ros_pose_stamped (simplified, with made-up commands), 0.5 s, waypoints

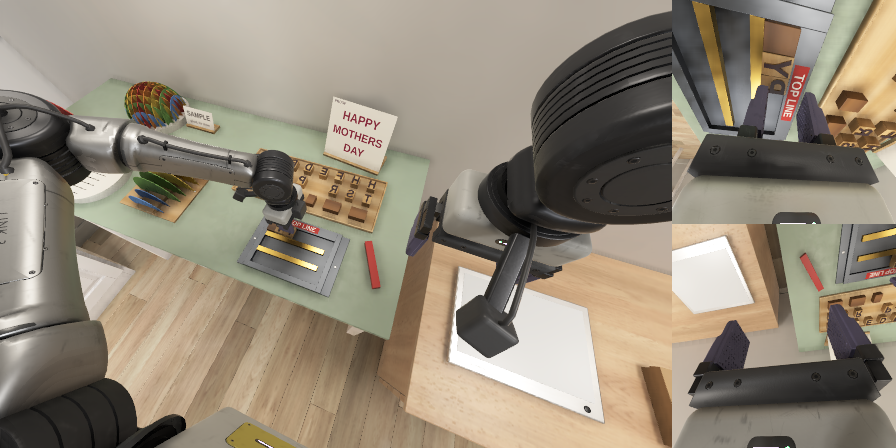R 360 -79 318, 0 0 -100, 0 100 0, 94. L 440 233 61, 0 0 -100, 100 2 0, 36. Camera 220 23 567, 44 17 -88, 36 -93 0
right_pose: {position: {x: 0.3599, y: -0.0792, z: 0.3181}, orientation: {x: 0.000, y: -1.000, z: 0.000, w: 0.000}}
right_gripper: {position: 0.0940}
left_pose: {position: {x: 0.4397, y: 0.2333, z: 0.0607}, orientation: {x: -0.702, y: -0.713, z: 0.001, w: 0.002}}
left_gripper: {position: 0.0363}

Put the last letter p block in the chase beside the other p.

right_pose: {position: {x: 0.3603, y: -0.0794, z: 0.3183}, orientation: {x: 0.000, y: -1.000, z: 0.000, w: 0.000}}
left_pose: {position: {x: 0.5474, y: 0.2577, z: 0.0728}, orientation: {x: -0.699, y: -0.715, z: 0.000, w: 0.001}}
left_gripper: {position: 0.0453}
